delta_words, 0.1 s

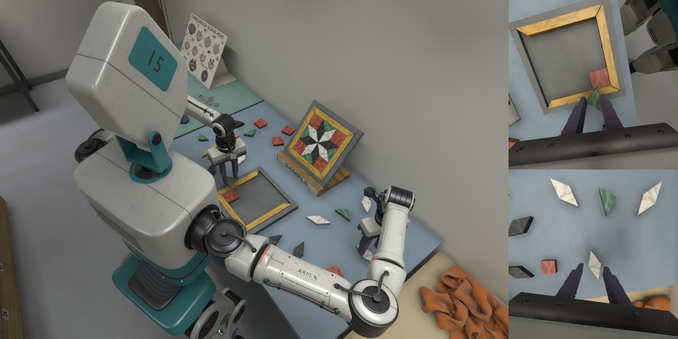R 350 867 444, 0 100 0, 96 0 27, 48. L -111 856 737, -1 100 0, -88 0 -48, 33. Camera 927, -2 74 67, 100 2 0

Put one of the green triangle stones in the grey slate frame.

R right 5 down 8 near 2 tipaway 0 L right 13 near 52 ccw 3 close 6
